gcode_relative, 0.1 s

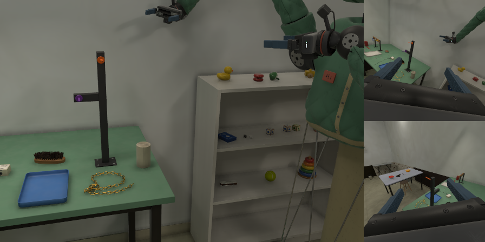R 617 -632 605, 80 60 -7, 60 -78 19, 110. L 547 91 582, 38 -92 -8, -92 -38 3, 110. Camera 1262 898 707, -43 -84 -34, -90 44 3

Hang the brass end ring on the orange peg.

T1 G91 G1 X0.5 Y-0.3 Z-0.3
T2 G91 G1 X13.7 Y-11.7 Z-13.7 A0.9 B0.4 C0.0 S70.0
